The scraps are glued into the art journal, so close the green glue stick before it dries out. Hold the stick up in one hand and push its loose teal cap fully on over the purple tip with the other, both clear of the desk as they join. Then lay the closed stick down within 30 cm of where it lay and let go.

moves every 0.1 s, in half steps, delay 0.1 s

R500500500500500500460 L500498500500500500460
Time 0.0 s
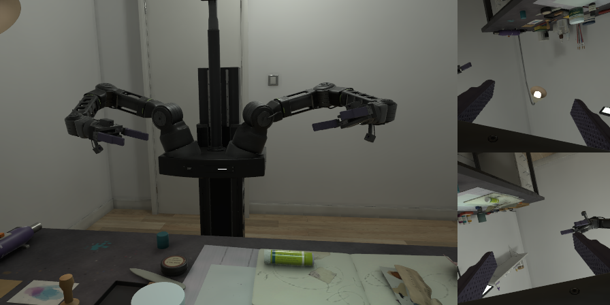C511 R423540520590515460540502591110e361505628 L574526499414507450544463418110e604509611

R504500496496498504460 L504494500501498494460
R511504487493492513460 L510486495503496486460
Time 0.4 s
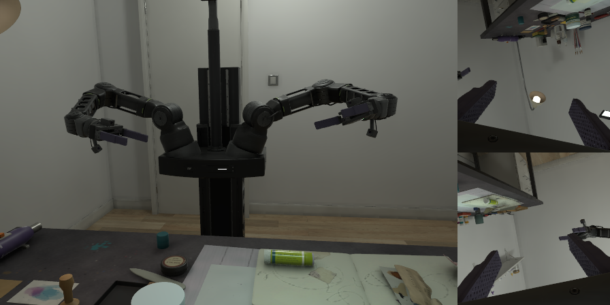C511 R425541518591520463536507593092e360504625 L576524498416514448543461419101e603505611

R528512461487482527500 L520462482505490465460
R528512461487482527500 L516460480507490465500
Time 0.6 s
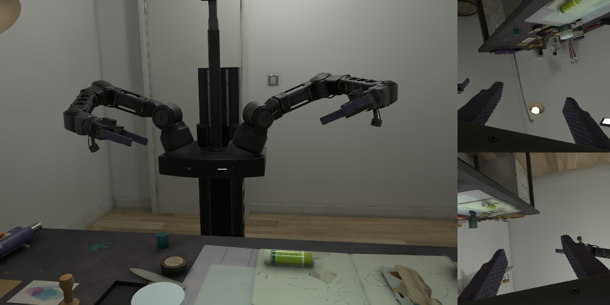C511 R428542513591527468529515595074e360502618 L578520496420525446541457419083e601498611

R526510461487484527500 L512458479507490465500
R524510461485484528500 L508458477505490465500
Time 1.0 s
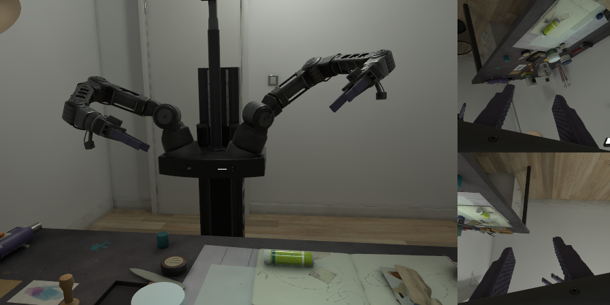C511 R434545504587543476511530595056e361498604 L581511491434548442534451420056e592483608

R524512459487484527500 L493460469507494465500
R524512461487484527500 L487462465507494465500
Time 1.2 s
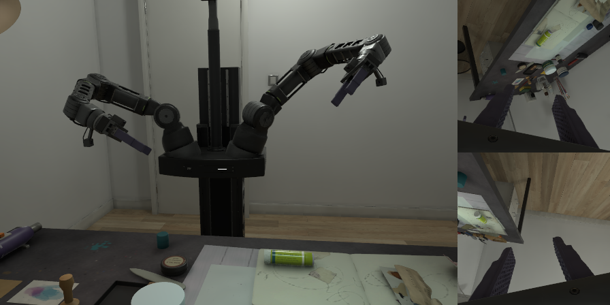C511 R437546500584551480501536593056e363496597 L581507487443558442529449419056e587476605

R524514461485484528500e523490444 L482466460506494463500
R522514460485482528500 L478470456506496463500
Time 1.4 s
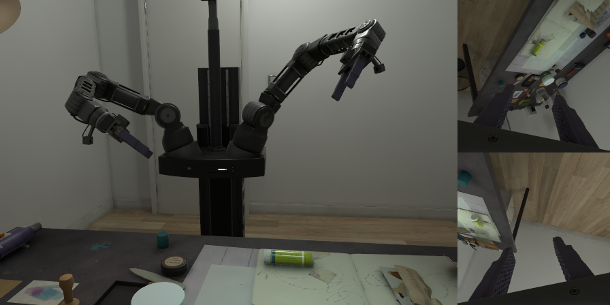C511 R440548495579558482491540591056e366494590 L579503483453567443524447419056e581470601

R522514460485484530500 L469476451506498463500
R522512460485484530500 L465484447506498463500
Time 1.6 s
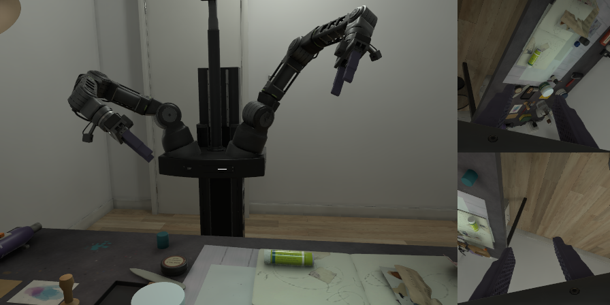C511 R442550490574565485480544588056e369493583 L576500478464575444517446417056e574464596

R522512460485484528500 L458490442507498465500
R522514460485484528500 L452502436507500465500
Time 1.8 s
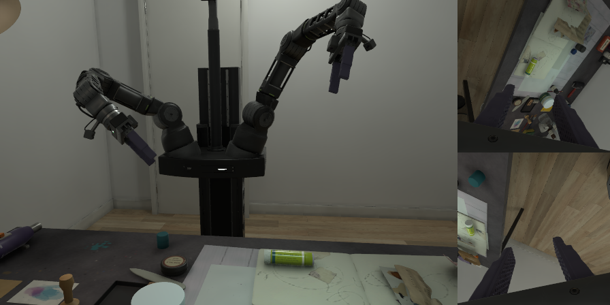C511 R445551486567572485469546583056e373492577 L572499471475580446510447416056e565460589

R520516460485484528500 L445518431509502465500
R520516460485484530500 L445534429509504467500
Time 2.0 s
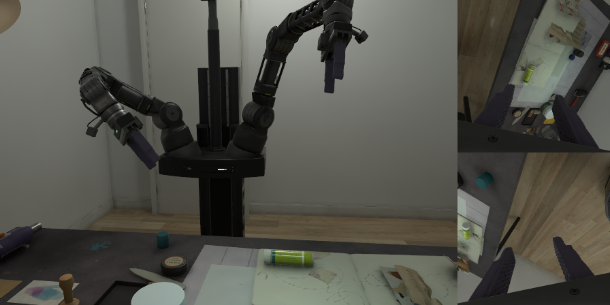C511 R447553481561578485459547578056e377491572 L566500464486585449503449414056e551456580

R520516460487484529500 L445546431507504471500
R522514460485482528500 L446556437506504475500
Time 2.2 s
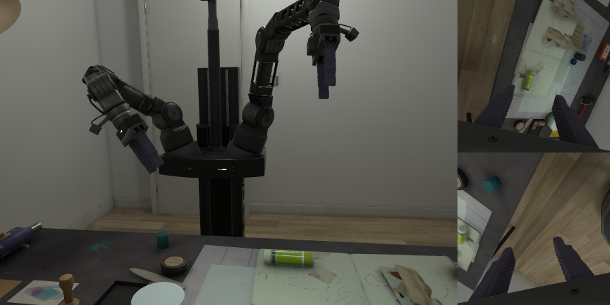C511 R450555476553584485449545573056e381490566 L560504456495588453495452412056e539457570

R520516458485482528500 L448564443506504479500
R518518458485484528500e544508458 L450570445506506483500
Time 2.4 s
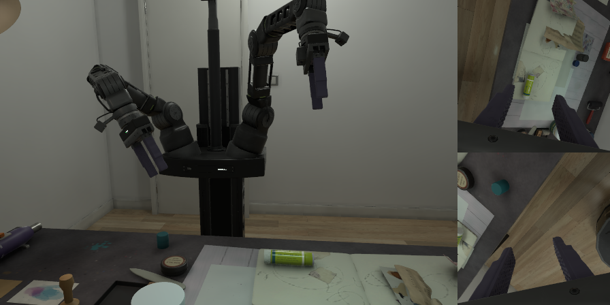C511 R452557471545588484439544566056e386490561 L554511449502589455490456411056e532459562

R518518458485484528500e544508460 L455576450507506487500
R518520458485484528500e548506461 L457580454505506491500
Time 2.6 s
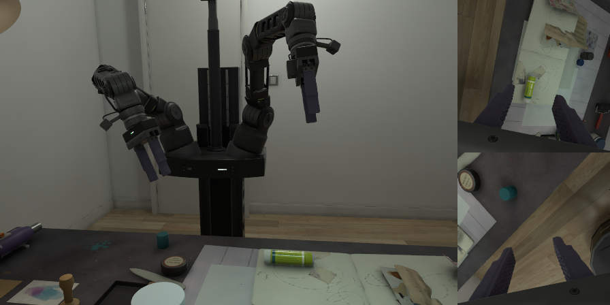C511 R454559466537591481431540560056e391490557 L549520442507591458485459410056e526464555

R518520460485482530500e551508465 L460584458503504494500
R516522460485482530500 L462588461504504496500
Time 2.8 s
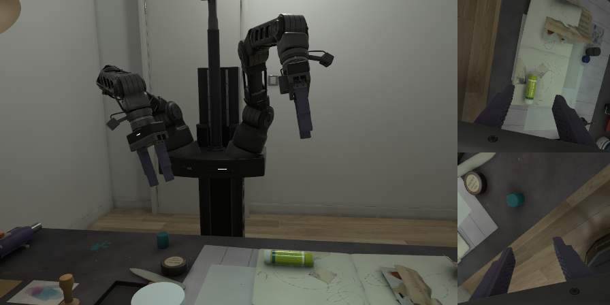C511 R456562462528594479423535553056e397491552 L544529437509591460482462409056e522468549

R516524458485484528500 L464590463
R514526458485484528500 L466590465500502502500
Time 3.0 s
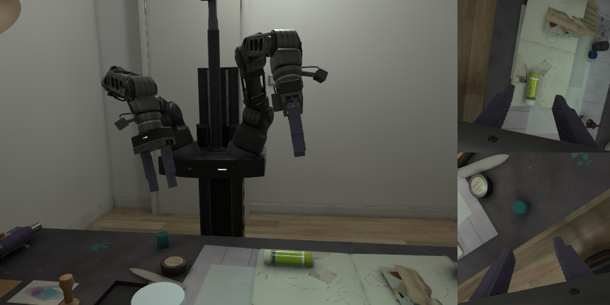C511 R458565457519595475416529545056e402492549 L540539433510592462480464409056e520473544

R510528461485482528500 L469592467500502504500
R508530463485482528500 L473594466501500506500
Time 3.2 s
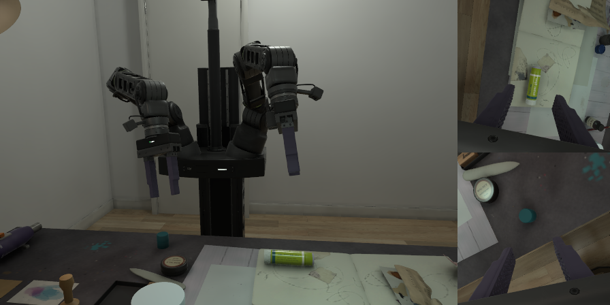C511 R459568452511595471410522538056e408494546 L536550428509592462480464409056e518479539

R507534467485482528500 L476592464497498508500
R503536472485482528500 L480588464495498511500
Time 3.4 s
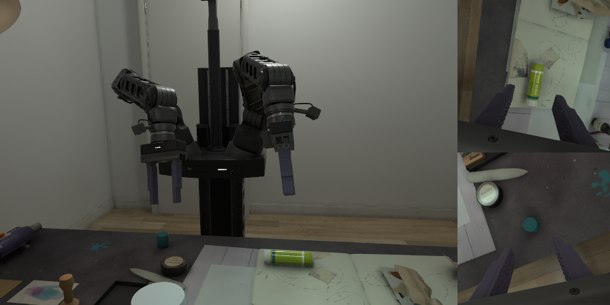C511 R460571448503594466406514531056e413495543 L533561424507593463481464408056e518485535

R500532478486486523500 L487572469495496511500
R499522486490488517500 L494550475495496511500
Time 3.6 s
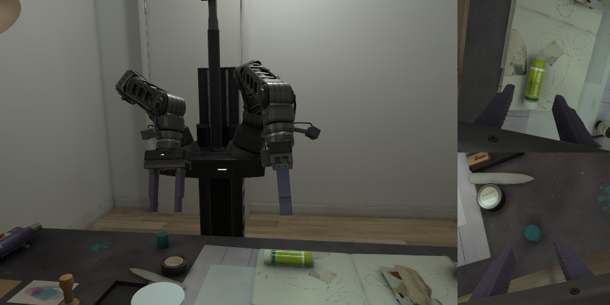C511 R460576445496592462403506524056e417496541 L531570420503592461484462409056e518491531

R497512494493492511500 L496524484495498507500
hold
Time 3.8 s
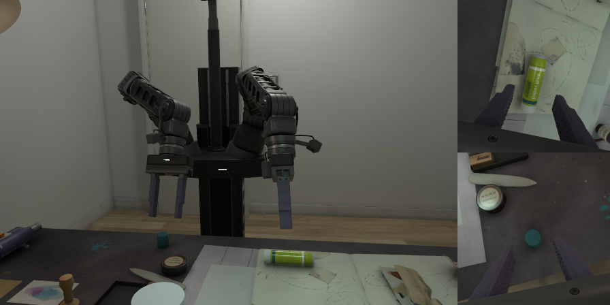C511 R460578443493591458402501519056e419497541 L531575418501592460487461409056e520495528

L498498502
hold
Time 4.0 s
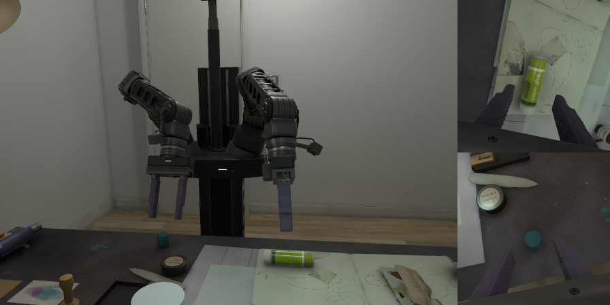C511 R460578443492590457402500519056e420497541 L531576417501591459487460409056e520496528

hold
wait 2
R498498504 L498494504
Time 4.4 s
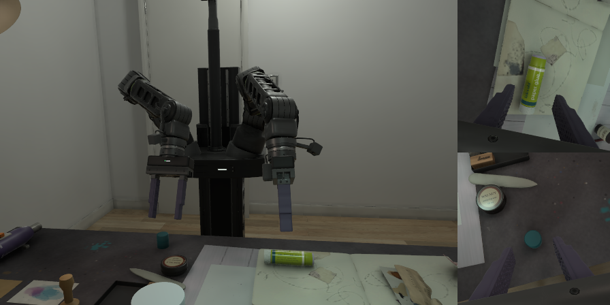C511 R460578443492590457402500519056e420497541 L531576417501591459487459410056e520496528

hold
hold
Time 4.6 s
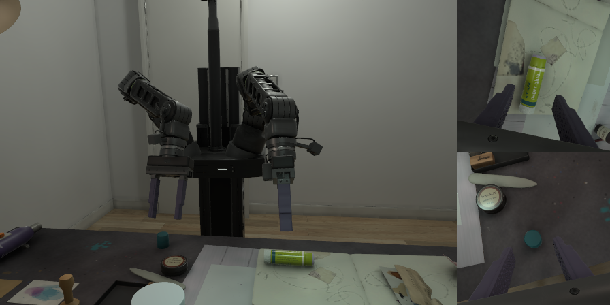C511 R460578443492590458402500519056e419497541 L531575417501591459487459410056e520495528

hold
R500508498500500500490 L502510500500500500478
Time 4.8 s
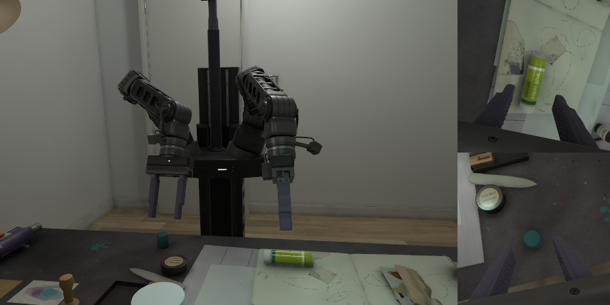C511 R460578443492590457402500519056e419497541 L531575417501591459487459410056e520495528

R499520492 L504520496
R499528488 L501528492
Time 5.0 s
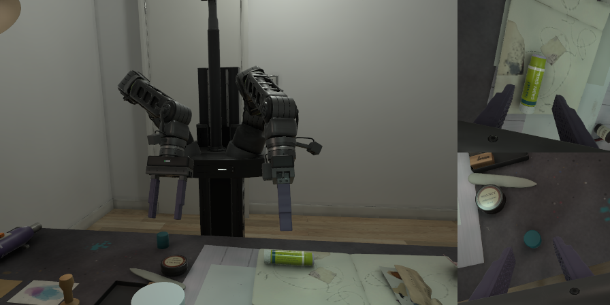C511 R460579443492590458402500519056e420497540 L531576417501591459487460410056e520496528

R497532486 L501530490
R496532484 L501532488
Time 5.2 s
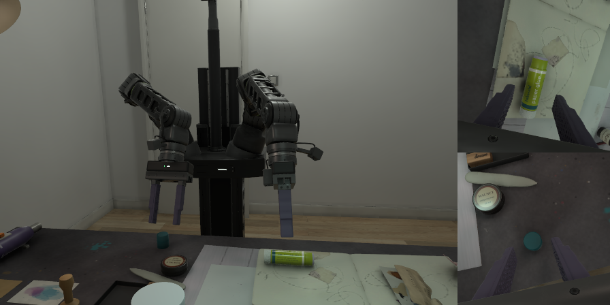C511 R460582441492590458402500519047e421500539 L531579416501591459487460409054e520499526

R497532486 L501528488
R497526488 L499524490
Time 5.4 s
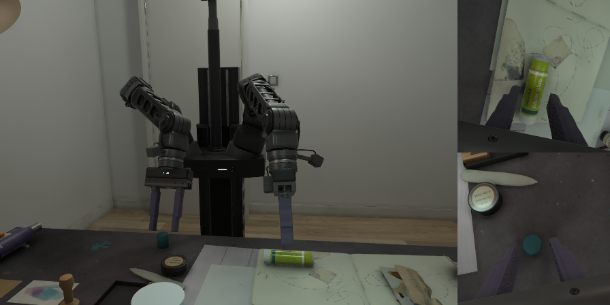C511 R459586439492590458402500519046e422503538 L531583415501591459487460409036e521503525

R497518492498500500490e503526490 L499518494
R498514496 L500512496
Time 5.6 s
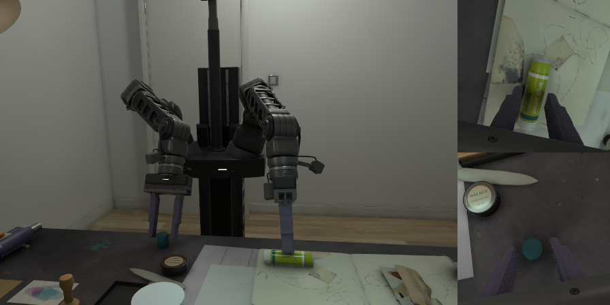C511 R459589438492590458402500519046e423505537 L531586413501591459487460409034e522506524

R496508496 L500508498
L500502500
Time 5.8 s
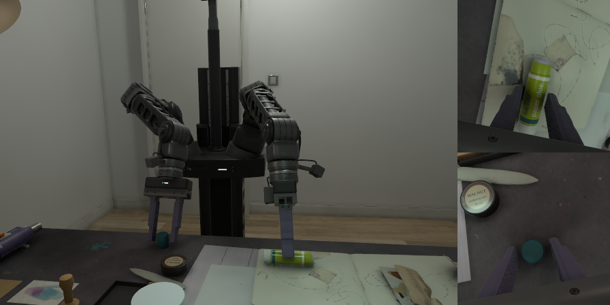C511 R459591437492590457402500519046e422507536 L531588412501591459487460409034e522508523

R502500502
R502498502500500500462 L500498502500500500466
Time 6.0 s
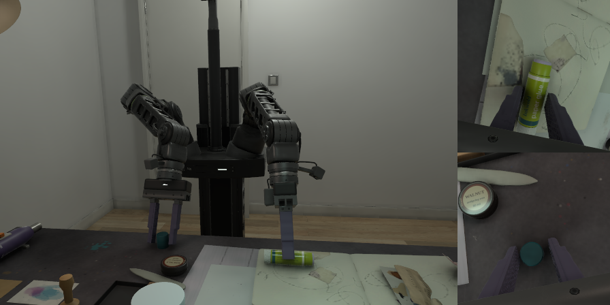C511 R459592437492590457402500519038e423508536 L531589412501591459487460409034e522509523

R500498502
hold
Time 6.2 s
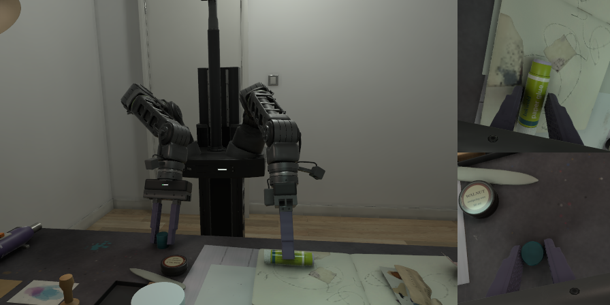C511 R459592437492590457402500519029e423508536 L531588412500591459487460409034e523509523

hold
hold
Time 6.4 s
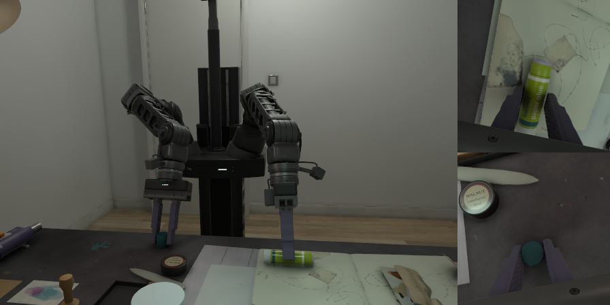C511 R459592437492590457402500519029e423508536 L532589412500591459487460409029e523509523

hold
hold
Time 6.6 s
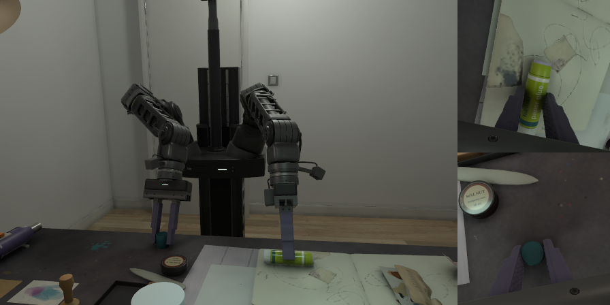C511 R459592437492590457402500519029e423508536 L532589412500591459487460409028e523509523

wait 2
L498498504
Re518488500
Re531474505
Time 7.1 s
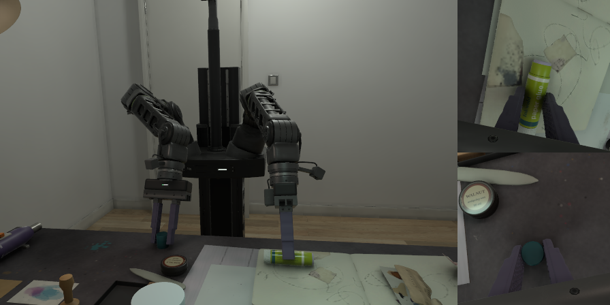C511 R459592437492590457402500519029e423508536 L531589412501591459487460409028e523509523

Re537472506
Re539476506
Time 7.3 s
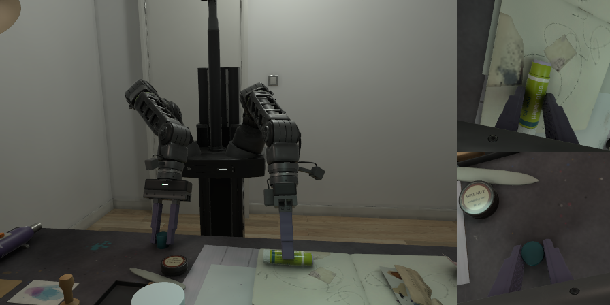C511 R459592437492590457402500519029e426504537 L531589412500591459487460409028e522509523

Re541480506
Re541484506
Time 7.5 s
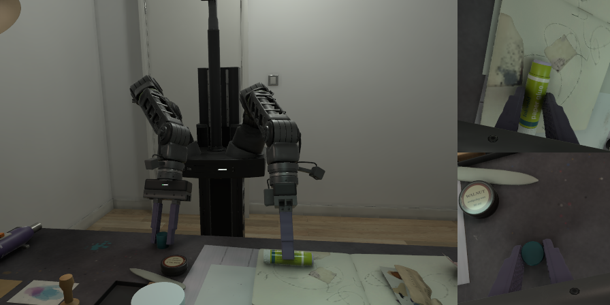C511 R459592437492590457402500519029e430501538 L531589412500591459487460409028e522509523

Re541486506
Re541490506
